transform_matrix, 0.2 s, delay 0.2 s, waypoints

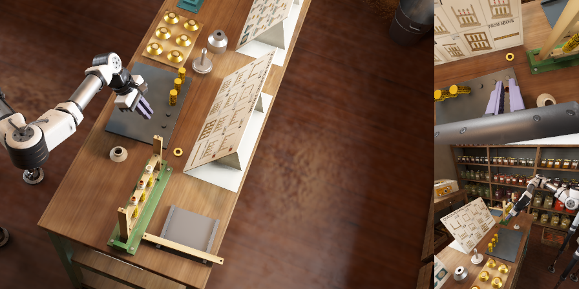R 709 166 955, 57 -1 -82, -1 -100 0, 11. Base. Camera 1050 -661 2404, -6 49 -87, 94 32 12
matrix: 0.823 -0.011 0.568 0.709 -0.007 -1.000 -0.010 0.166 0.568 0.004 -0.823 0.955; gripper: 0.011
base: 0.000 0.000 0.000

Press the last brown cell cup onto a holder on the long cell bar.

matrix: 0.823 -0.014 0.567 0.730 -0.006 -1.000 -0.016 0.059 0.567 0.009 -0.823 0.994; gripper: 0.000
